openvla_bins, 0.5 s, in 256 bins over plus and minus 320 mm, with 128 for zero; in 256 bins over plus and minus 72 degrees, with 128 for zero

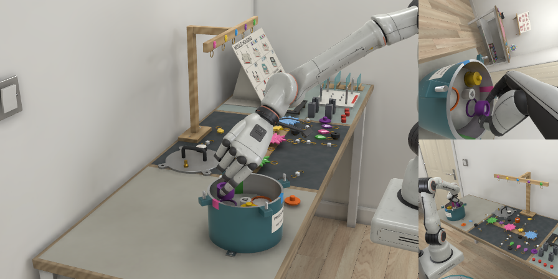R 47 119 1460, -52 72 45, -26 37 -89, 22, tips 21 35 176, 21 93 178, 9 64 88, -14 61 80, -31 59 72. Base. Camera 790, -3 -93 -37

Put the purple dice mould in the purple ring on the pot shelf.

128 137 132 128 128 127 14 128 128 128 128 128 128 128 128 128 128 128 128 128 128 128 128 128 128
